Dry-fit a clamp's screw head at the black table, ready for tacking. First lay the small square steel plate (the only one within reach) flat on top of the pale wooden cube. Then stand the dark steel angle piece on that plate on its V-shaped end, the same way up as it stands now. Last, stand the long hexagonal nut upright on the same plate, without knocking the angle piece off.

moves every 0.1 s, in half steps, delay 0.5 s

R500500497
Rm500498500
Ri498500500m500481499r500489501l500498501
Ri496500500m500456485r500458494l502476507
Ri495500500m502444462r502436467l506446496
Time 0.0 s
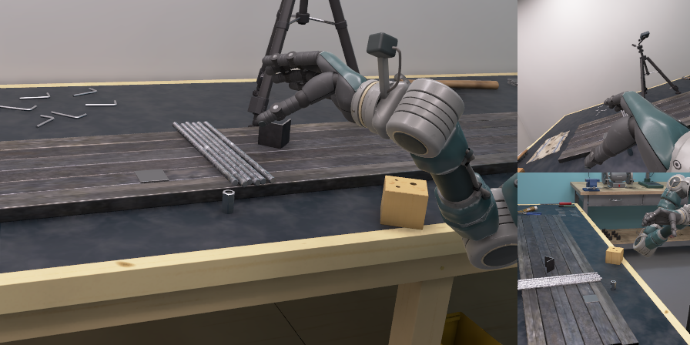C522 R509560488409535521505460591096t515488623i521606624m504606625r487607622l472604602e597609497

Rm502457456r503447447l507438468
Ri498500500m502481467r502475452l504461454
Rm501495486l501487464
Rm500498493l501500483
Ri499499500m500500495r500500498l501500495
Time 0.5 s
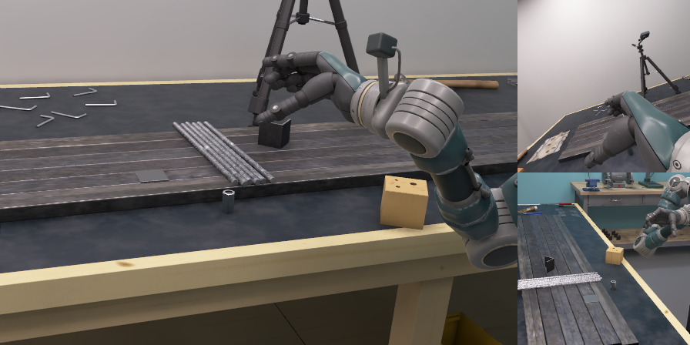C522 R509560488409535521505460591087t515488623i518605624m504574618r487579621l473591608e597609497

R508510503500498500500t500506501i499494501l501500496
R517528514500496500500t500511501i500489501
R527550527497488500500t500512501i500486499
R533564536493478502500t500511499i500487493e620506555
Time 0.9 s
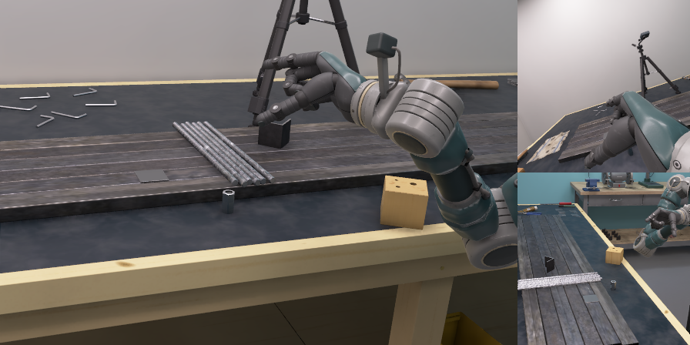C522 R509560488409535521505460591072t515488623i516605624m506544578r490540568l478539564e597609497

R533570542492470501500t500510494i500487486e640488571
R529572546492466501500t500512486i500495492e647468576
R517572552490464500500t500510486i500496493e636450573
R506570556488462496500t500508495i500496497r500501499
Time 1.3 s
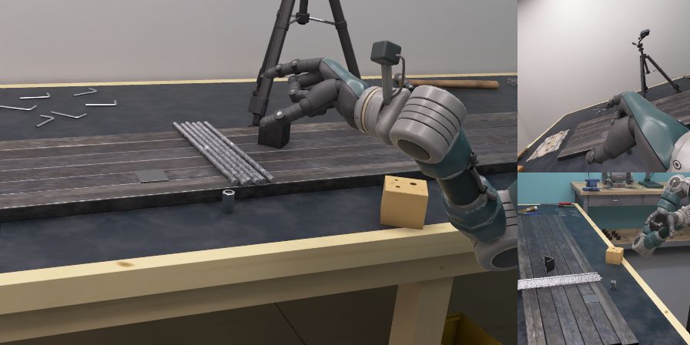C522 R511564490408535519503460592060t515496624i515596625m506544574r490540567l479539560e601610498

R491564559489464491500t500510502i502486493m500500498r500500498l500501498
R476558563489466488500t500500498i500500499m500500501r500501500l501500500
R462550564489470481500t500505495i500497500m500500499r500500499l500500499
R455544563491474473500t500495496i499507501m500500501r500500501l500500501e477412571
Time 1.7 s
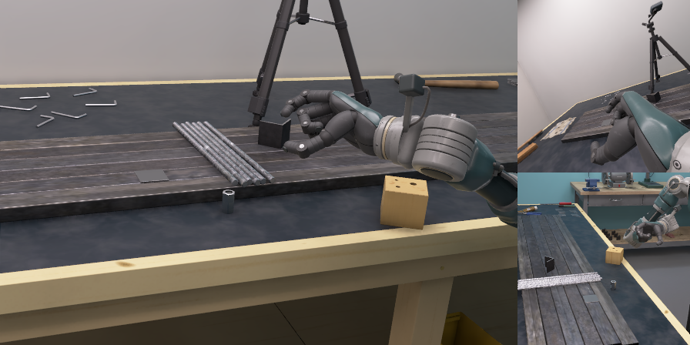C522 R517578499406535497484465592038t516511616i515582614m506544574r490540567l479539559e627608511

R446534562496484466500t500496498l500500501e450414565
R440528559499494463500e430426552
R434524554503502461500e416444535
R433520552506508461500e406454522
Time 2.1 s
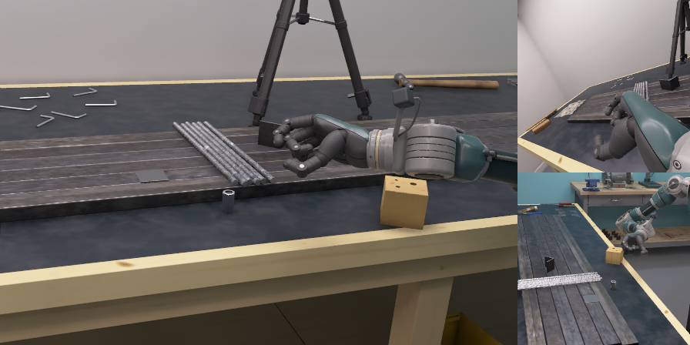C522 R515592510413539471459475588027t516518612i516575610m506544574r490540565l479539559e644596523

R430516549510512462500e399464509
R427514547510514465500e392468498
R425512545510516465500
R425508545512518466500
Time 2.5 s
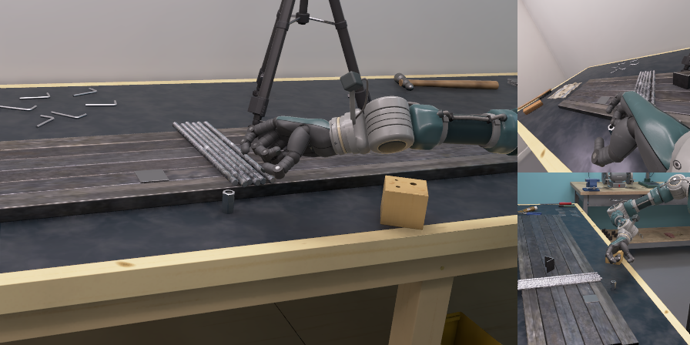C522 R502601525429559462448491585033t516514609i515580610m506544574r490540566l479539560e631578537

R427508544510516472500
R428508542508514481500
R439508538506508489500
R452506531504504495500
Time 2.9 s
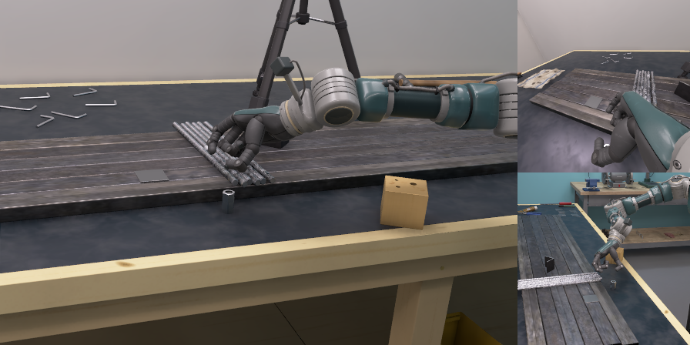C522 R490604534441575471453498588033t516514608i515580610m506544574r490540566l479539560e615573537

R470506522
R481502511
R492500504
hold
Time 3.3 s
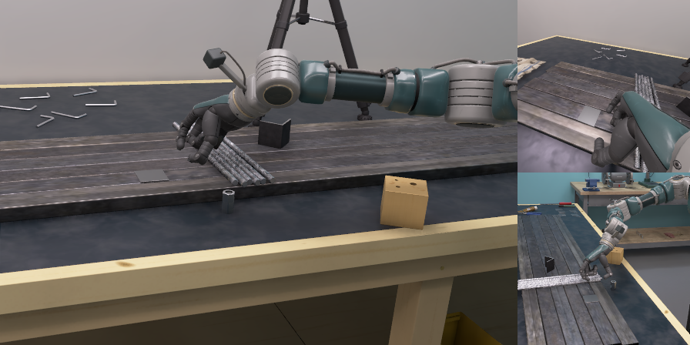C522 R475607544453586480462501592033t516514608i515580610m506544574r490540566l479539560e593568532

hold
hold
hold
hold
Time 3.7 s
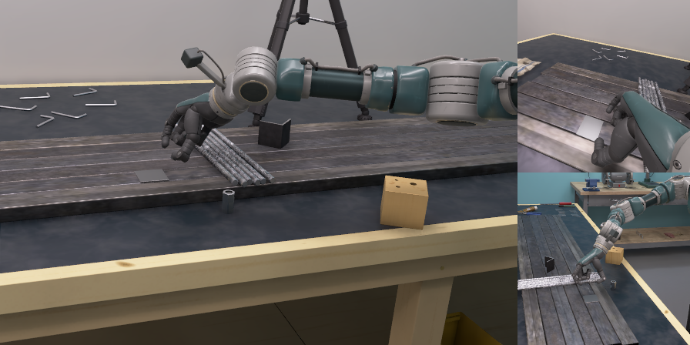C522 R469608549454587481463500593033t516514608i515580610m506544574r490540566l479539560e585566527

hold
R501498496
hold
R501498496
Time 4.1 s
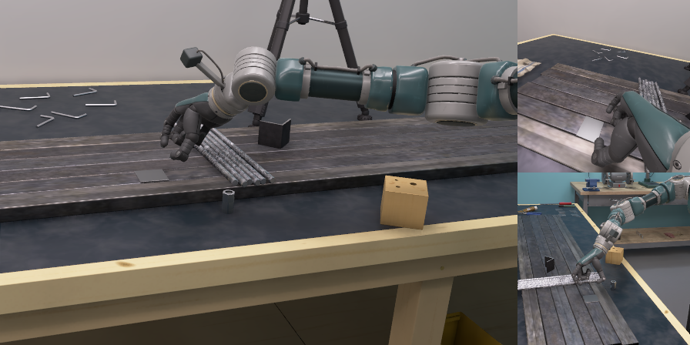C522 R469608549454587481463500593033t516514608i515580610m506544574r490540566l479539560e584566527

R501498496
hold
R498502496
R486512492e482498488
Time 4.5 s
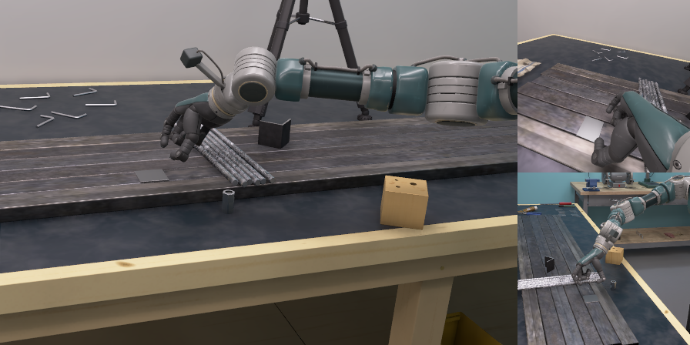C522 R469608549454587481463500593033t516514608i515580610m506544574r490540566l479539560e584566527

R473524486e466500475
R468530482e461504469
R474532484
R485530490
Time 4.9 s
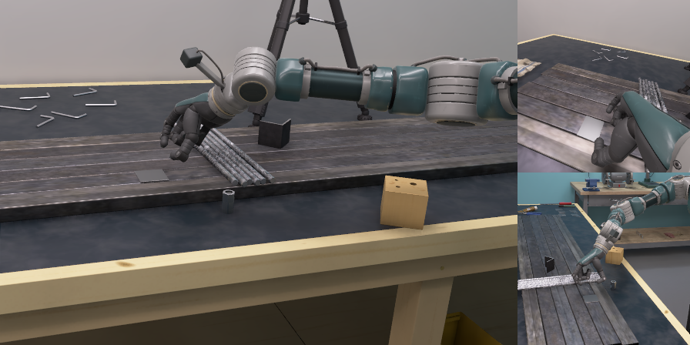C522 R469608549454587481463500593033t516514608i515580610m506544574r490540566l479539560e584566527

R492526494
R498520496
R500516497
hold
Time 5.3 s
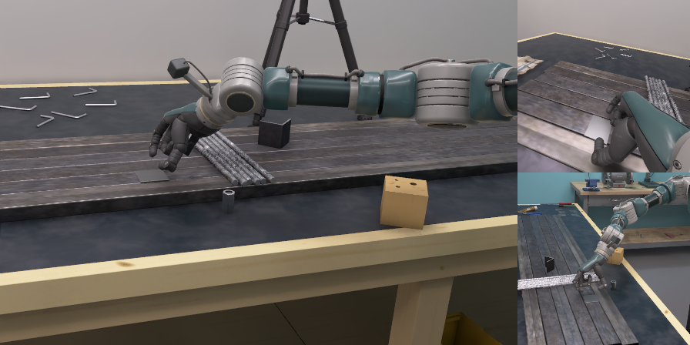C522 R464613546454587481463500593033t516514608i515580610m506544574r490540566l479539560e580566523

hold
R500506497t500504498i500497498
R502508497t501506498i501496498
Ri501496498
